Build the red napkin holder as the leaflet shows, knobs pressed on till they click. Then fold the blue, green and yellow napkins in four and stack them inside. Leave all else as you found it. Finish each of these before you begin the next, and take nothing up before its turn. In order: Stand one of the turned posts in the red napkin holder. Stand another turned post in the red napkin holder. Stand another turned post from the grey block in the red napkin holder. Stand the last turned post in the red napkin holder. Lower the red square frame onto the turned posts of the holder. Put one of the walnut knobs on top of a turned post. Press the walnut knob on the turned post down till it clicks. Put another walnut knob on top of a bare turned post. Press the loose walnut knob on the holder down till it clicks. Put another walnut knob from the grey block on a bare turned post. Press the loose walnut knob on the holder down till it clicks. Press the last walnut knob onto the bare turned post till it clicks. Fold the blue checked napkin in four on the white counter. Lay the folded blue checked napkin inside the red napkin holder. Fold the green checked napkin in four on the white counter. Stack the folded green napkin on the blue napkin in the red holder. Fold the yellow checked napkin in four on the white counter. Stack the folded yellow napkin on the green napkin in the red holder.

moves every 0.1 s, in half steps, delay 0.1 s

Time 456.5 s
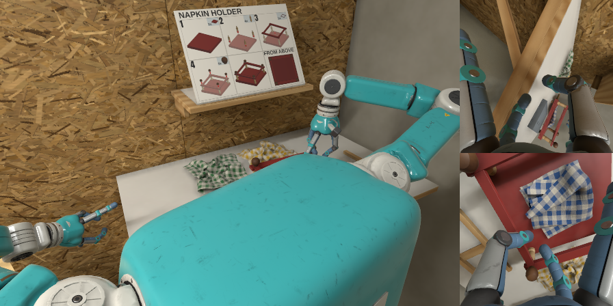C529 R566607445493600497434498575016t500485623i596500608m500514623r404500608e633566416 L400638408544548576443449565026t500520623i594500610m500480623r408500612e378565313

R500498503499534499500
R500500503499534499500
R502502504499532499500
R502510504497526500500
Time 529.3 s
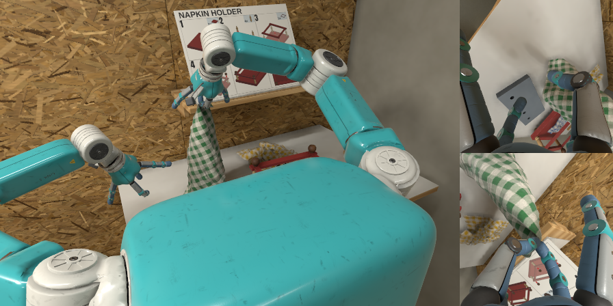C529 R478562444472577557475437573000t500498621i576500622m500506622r424500622e557544436 L434611418523585548453467582045t500529624i596500608m500471624r406500611e374574338

hold
hold
hold
hold
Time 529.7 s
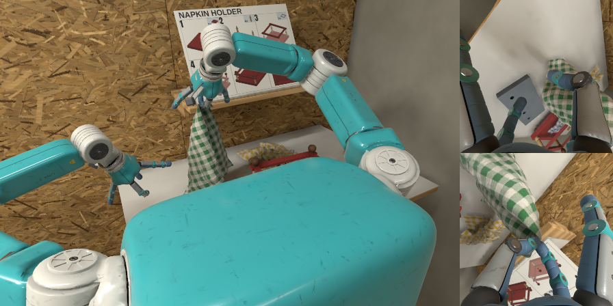C529 R478562444472577557475437573000t500498621i576500622m500506622r424500622e557544436 L434611418523585548453467582045t500529624i596500608m500471624r406500611e374574338

hold
hold
hold
hold
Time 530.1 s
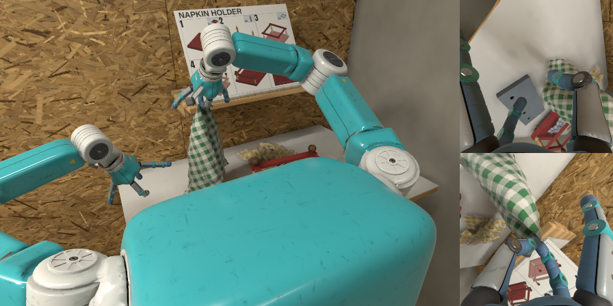C529 R478562444472577557475437573000t500498621i576500622m500506622r424500622e557544436 L434611418523585548453467582045t500529624i596500608m500471624r406500611e374574338

hold
hold
hold
hold
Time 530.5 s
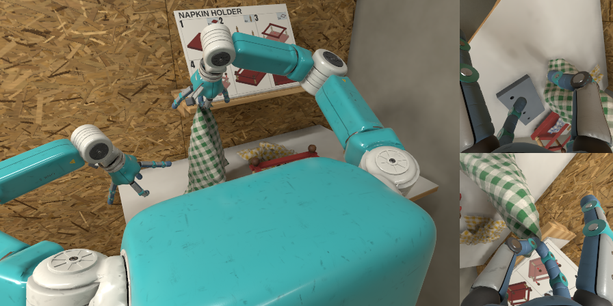C529 R478562444472577557475437573000t500498621i576500622m500506622r424500622e557544436 L434611418523585548453467582045t500529624i596500608m500471624r406500611e374574338

hold
hold
hold
hold
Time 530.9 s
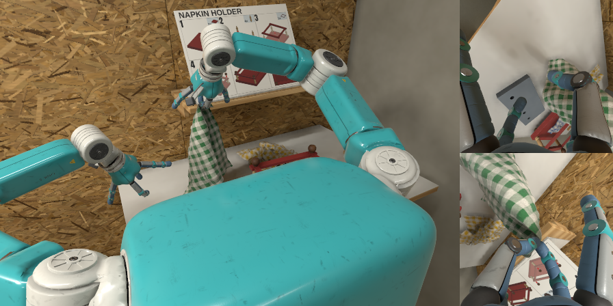C529 R478562444472577557475437573000t500498621i576500622m500506622r424500622e557544436 L434611418523585548453467582045t500529624i596500608m500471624r406500611e374574338

hold
hold
hold
hold
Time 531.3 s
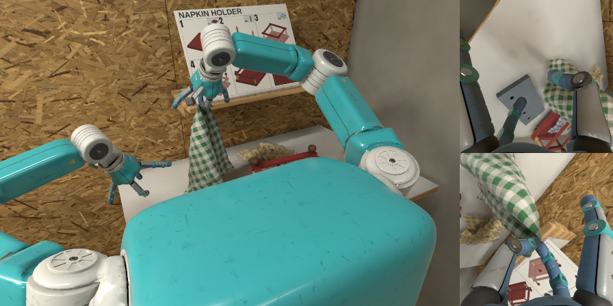C529 R478562444472577557475437573000t500498621i576500622m500506622r424500622e557544436 L434611418523585548453467582045t500529624i596500608m500471624r406500611e374574338

hold
hold
hold
hold
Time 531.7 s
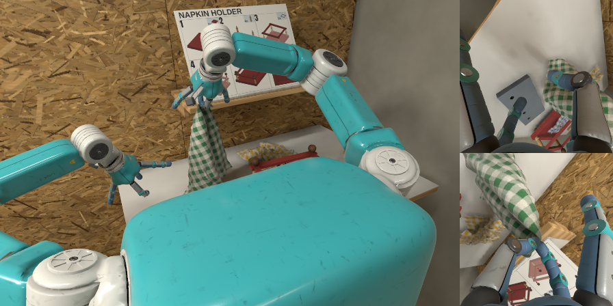C529 R478562444472577557475437573000t500498621i576500622m500506622r424500622e557544436 L434611418523585548453467582045t500529624i596500608m500471624r406500611e374574338

hold
hold
hold
hold
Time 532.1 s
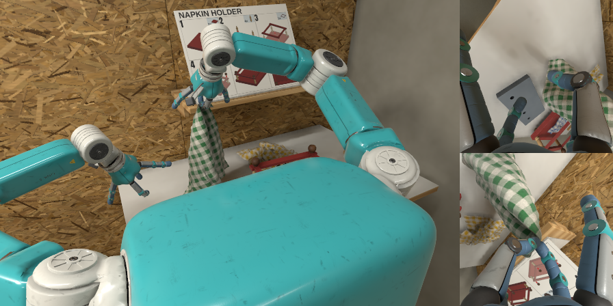C529 R478562444472577557475437573000t500498621i576500622m500506622r424500622e557544436 L434611418523585548453467582045t500529624i596500608m500471624r406500611e374574338

hold
hold
hold
hold
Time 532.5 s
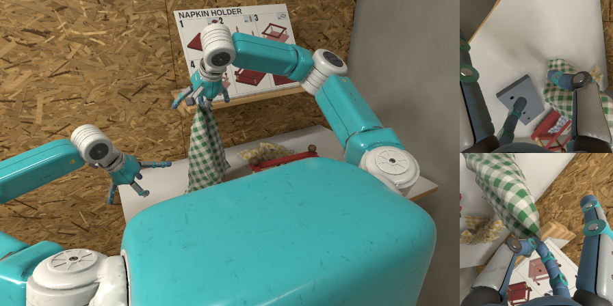C529 R478562444472577557475437573000t500498621i576500622m500506622r424500622e557544436 L434611418523585548453467582045t500529624i596500608m500471624r406500611e374574338

hold
hold
hold
hold
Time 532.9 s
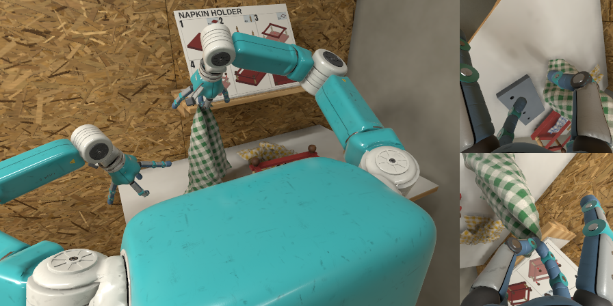C529 R478562444472577557475437573000t500498621i576500622m500506622r424500622e557544436 L434611418523585548453467582045t500529624i596500608m500471624r406500611e374574338

hold
hold
hold
hold
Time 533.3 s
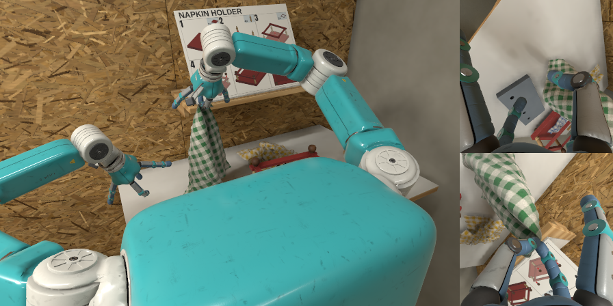C529 R478562444472577557475437573000t500498621i576500622m500506622r424500622e557544436 L434611418523585548453467582045t500529624i596500608m500471624r406500611e374574338

hold
hold
hold
R500484497
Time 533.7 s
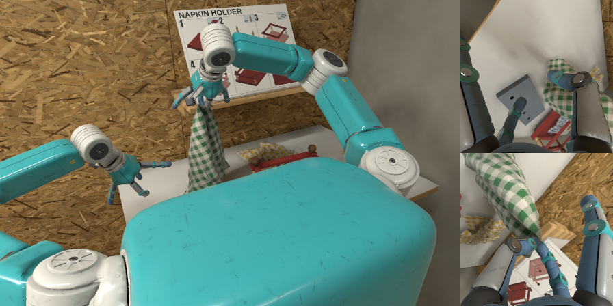C529 R478562444472577557475437573000t500498621i576500622m500506622r424500622e557544436 L434611418523585548453467582045t500529624i596500608m500471624r406500611e374574338

R500468497e504474487
R501458499e508460480
R503456497e505466483
R501464499
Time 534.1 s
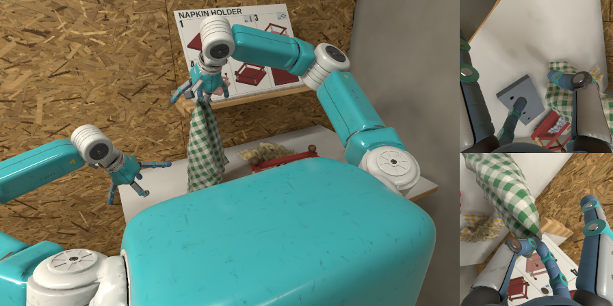C529 R478556444472577557475437573000t500498621i576500622m500506622r424500622e558538432 L434611418523585548453467582045t500529624i596500608m500471624r406500611e374574338

R500474500503498500500
R501486499503496497500
R501492499503494494500 L501498499
R500496497505488491500
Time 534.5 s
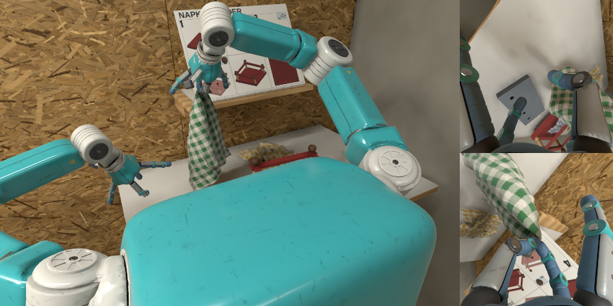C529 R478552444472577558473436572000t500498621i576500622m500506622r424500622e558536432 L434611418523585548453467582045t500529624i596500608m500471624r406500611e374574338

R500498497507482487500
R501498499508476483500
R501498499512470478500
R501498499513464474500
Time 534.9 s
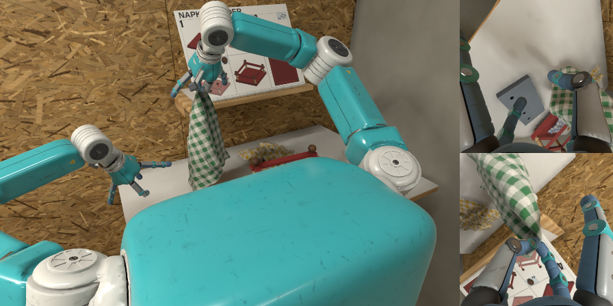C529 R478552444472577557455437563000t500498621i576500622m500506622r424500622e558536432 L434611418523585548453467582045t500529624i596500608m500471624r406500611e374574338

R501496499514460473500
R501496499516456468500
R503498497517454464500
R501498496518450462500
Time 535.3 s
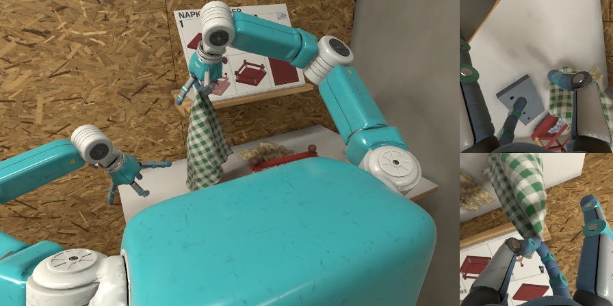C529 R478552444472577557426445538000t500499621i576500622m500507622r424500622e558536431 L434611418523585548453467582045t500529624i596500608m500471624r406500611e374574338

R500496497520446461500m500458445
R501496499521444460500e504492496
R501498499520444458500t500530468m500457444
R500496497521442457500
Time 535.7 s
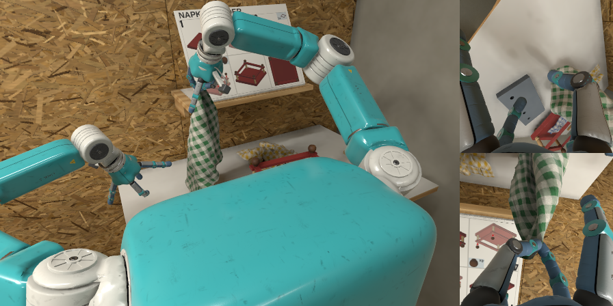C529 R478552444472577557405468496000t500501620i576500622m500508623r424500622e559534431 L434611418523585548453467582045t500529624i596500608m500471624r406500611e374574338

R500498497521440457500
R500498497521440457500
R501498499521440457500
R501496499521442457500
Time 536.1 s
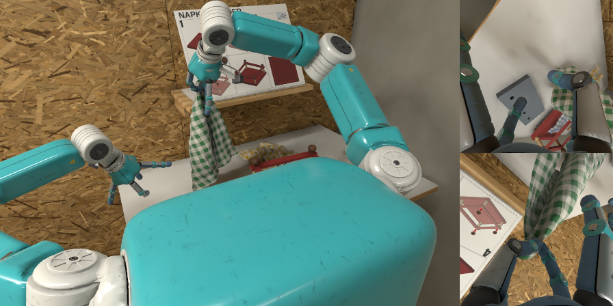C529 R478552444472577557412503453000t500502619i575500622m500509624r424500622e559534431 L434611418523585548453467582045t500529624i596500608m500471624r406500611e374574338

R501498496522442458500t500527470m500456442e503492494
R500498497521444460500
R501496499520446461500
R501496499520448461500
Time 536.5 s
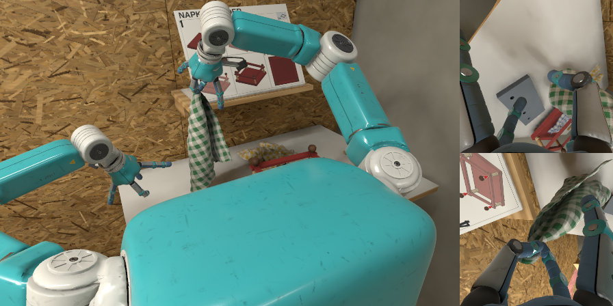C529 R478552444472577557445536424000t500503618i575500622m500509624r424500622e559533430 L434611418523585548453467582045t500529624i596500608m500471624r406500611e374574338

R501496499518450462500
R500498497517454467500
R500498497514458470500
R501498499512464473500
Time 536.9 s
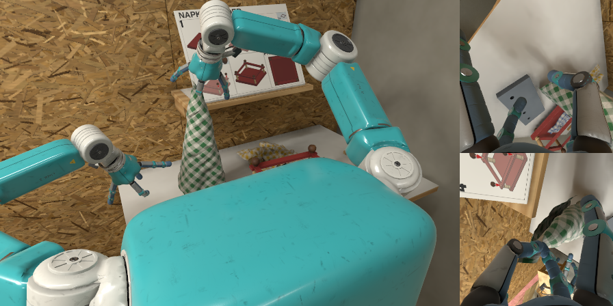C529 R478552444472577557487556418000t500503618i575500622m500509624r424500622e559533430 L434611418523585548453467582045t500529624i596500608m500471624r406500611e374574338

R501496499510468477500
R501496499510472480500
R500498497509478484500
R500498497507486490500
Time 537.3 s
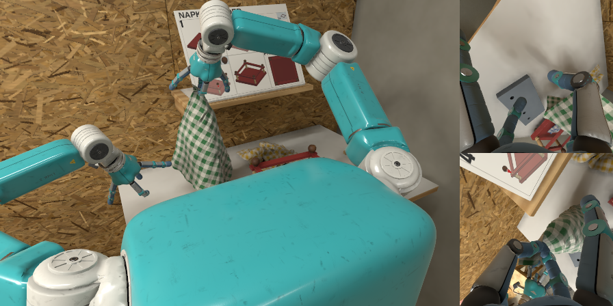C529 R478552444473578557515562423000t500503618i575500622m500509624r424500622e559533430 L434611418523585548453467582045t500529624i596500608m500471624r406500611e374574338

R500498497503492494500
R501496499
R501496499500498500500
hold
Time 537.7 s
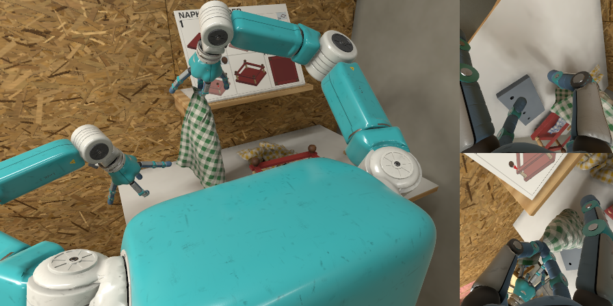C529 R478552444473578557522563425000t500503618i575500622m500509624r424500622e559533430 L434611418523585548453467582045t500529624i596500608m500471624r406500611e374574338

hold
hold
hold
hold
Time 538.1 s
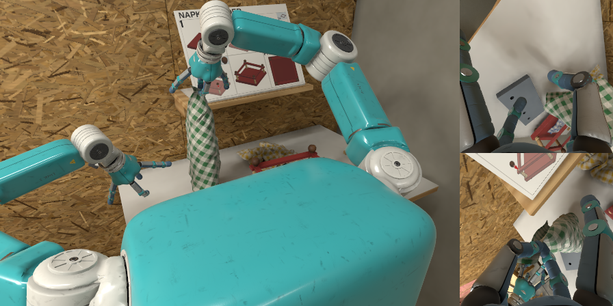C529 R478552444472577557522563425000t500503618i575500622m500509624r424500622e559533430 L434611418523585548453467582045t500529624i596500608m500471624r406500611e374574338

hold
hold
hold
hold
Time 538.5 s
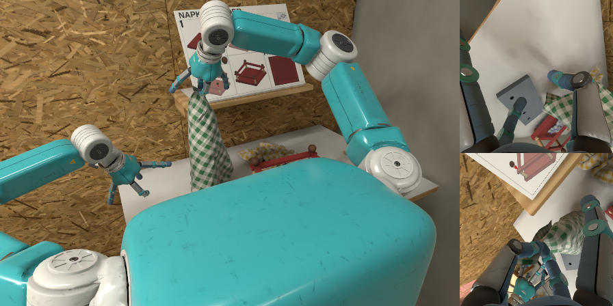C529 R478552444472577557522563425000t500504618i575500622m500509624r424500622e559533430 L434611418523585548453467582045t500529624i596500608m500471624r406500611e374574338

Rt500526471
hold
hold
hold
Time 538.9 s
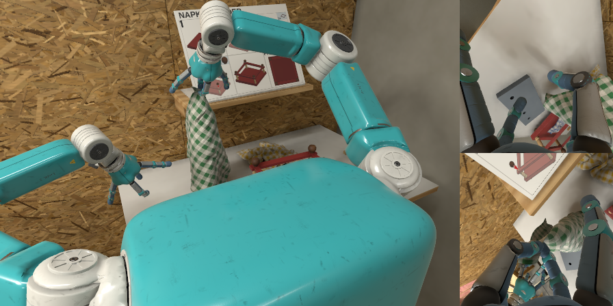C529 R478552444472577557522563425000t500504618i575500622m500509624r424500622e559533430 L434611418523585548453467582045t500529624i596500608m500471624r406500611e374574338

hold
hold
hold
hold
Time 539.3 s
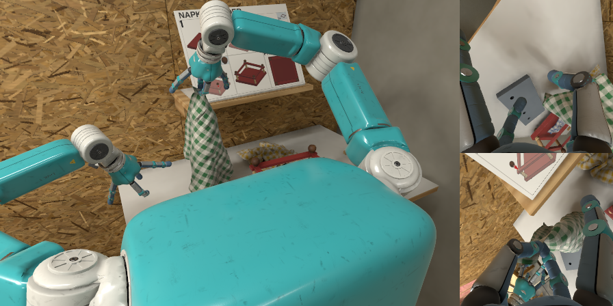C529 R478552444472577557522563425000t500504618i575500622m500509624r424500622e559533430 L434611418523585548453467582045t500529624i596500608m500471624r406500611e374574338

hold
hold
hold
hold
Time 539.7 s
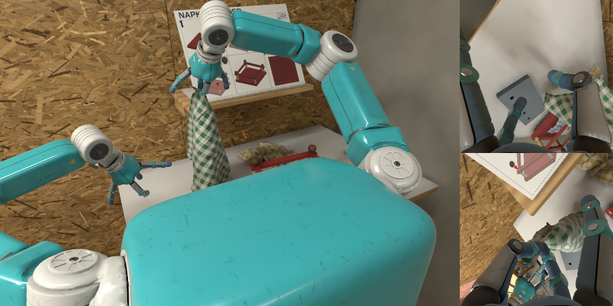C529 R478552444472577557522563425000t500504618i575500622m500509624r424500622e559533430 L434611418523585548453467582045t500529624i596500608m500471624r406500611e374574338

hold
hold
hold
Rt500526472
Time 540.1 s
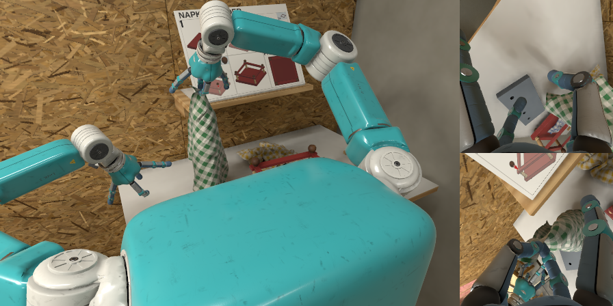C529 R478552444472577557522563425000t500504618i575500622m500509624r424500622e559533430 L434611418523585548453467582045t500529624i596500608m500471624r406500611e374574338

hold
hold
hold
hold
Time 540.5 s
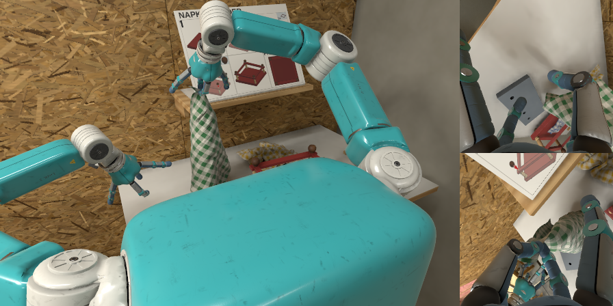C529 R478552444472577557522563425000t500504618i575500622m500509624r424500622e559533430 L434611418523585548453467582045t500529624i596500608m500471624r406500611e374574338

hold
hold
hold
hold
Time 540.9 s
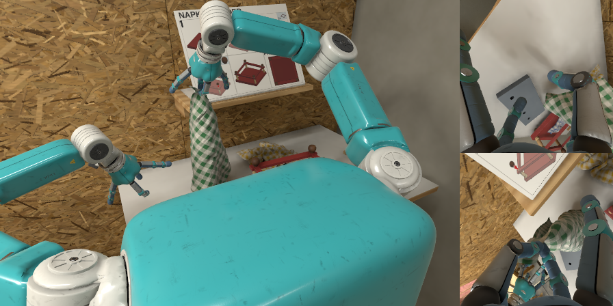C529 R478552444472578557522563425000t500504618i575500622m500509624r424500622e559533430 L434611418523585548453467582045t500529624i596500608m500471624r406500611e374574338

hold
hold
hold
hold
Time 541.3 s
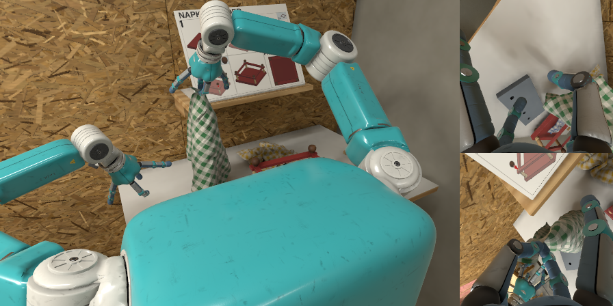C529 R478552444472577557522563425000t500504618i575500622m500509624r424500622e559533430 L434611418523585548453467582045t500529624i596500608m500471624r406500611e374574338

hold
hold
hold
hold
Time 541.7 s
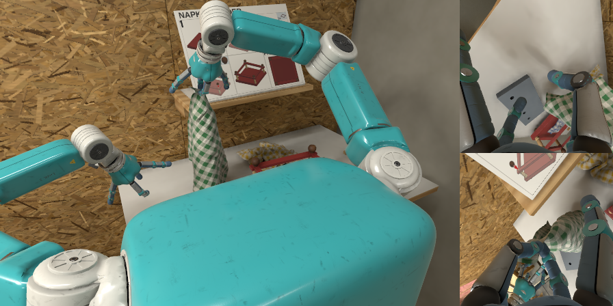C529 R478552444472578557522563425000t500504618i575500622m500509624r424500622e559533430 L434611418523585548453467582045t500529624i596500608m500471624r406500611e374574338

hold
hold
hold
hold
hold
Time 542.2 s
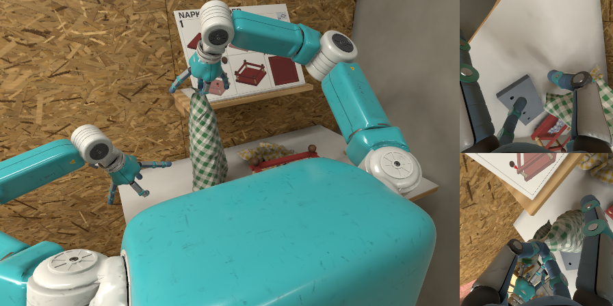C529 R478552444472578557522563425000t500504618i575500622m500509624r424500622e559533430 L434611418523585548453467582045t500529624i596500608m500471624r406500611e374574338

hold
hold
hold
hold
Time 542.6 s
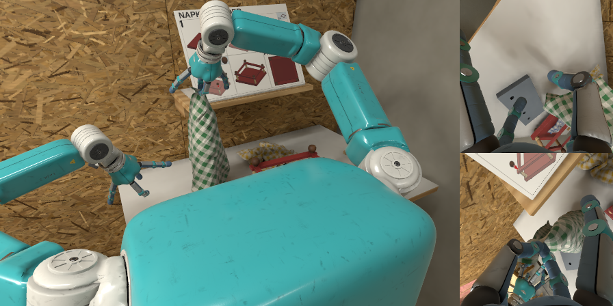C529 R478552444472578557522563425000t500504618i575500622m500509624r424500622e559533430 L434611418523585548453467582045t500529624i596500608m500471624r406500611e374574338

hold
hold
hold
hold
hold
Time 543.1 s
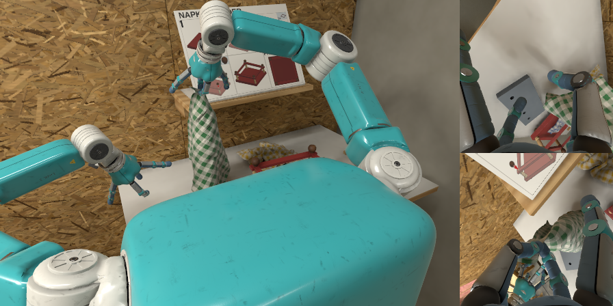C529 R478552444472578557522563425000t500504618i575500622m500509624r424500622e559533430 L434611418523585548453467582045t500529624i596500608m500471624r406500611e374574338

hold
R501498499500498500500 L500496500500500497500
R500498497500494500500 L499496499500502494500
R501498496500488500500 L499496499500504492500
R501498496500482500500 L497496500499506486500
R501498496500478500500 L496494502499508483500
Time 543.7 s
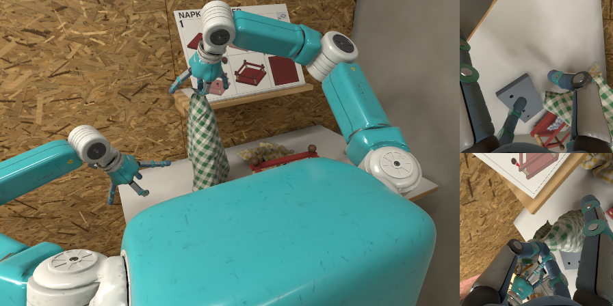C529 R478552443469578555527563427000t500504618i575500622m500509624r424500622e561534431 L433611418529583547453469583045t500529624i596500608m500471624r406500611e373576336

R501498496500476500500e523506508 L496494502501508482500
R501500496500474500500 L496494502501510479500
R501498496500474500500 L496494502501510479500
R500498494500474500500 L496494502499508480500
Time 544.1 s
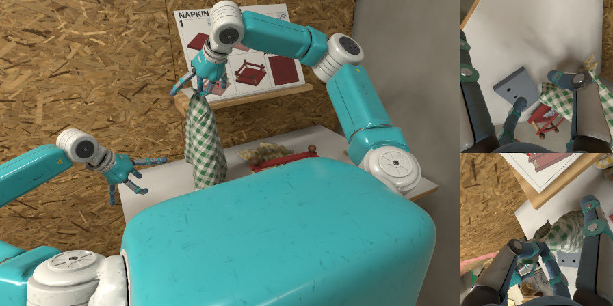C529 R478552443459578548540563433000t500504618i575500622m500509624r424500622e566536433 L433610418544578544455476586045t500529624i596500608m500471624r406500611e372580333

R500498494500474500500 L496494502499508480500
R501500496500474500500 L497494500501510479500
R501500496500474500500 L496496502501510479500
R500498497500474500500 L496496502499508480500
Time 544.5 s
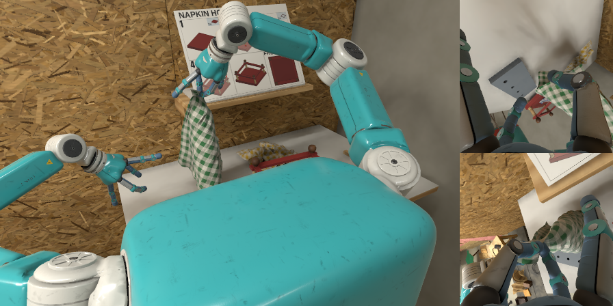C529 R477553442451578539553563443000t500504618i575500622m500509624r424500622e569540435 L432609419558570541458483589045t500529624i596500608m500471624r406500611e371585332

R500498497500474500500 L497496503499508480500
R501498496499474501500 L499496501499508483500
R501500496499474501500 L500496503501508484500
R500500497500474500500 L502496504501508484500
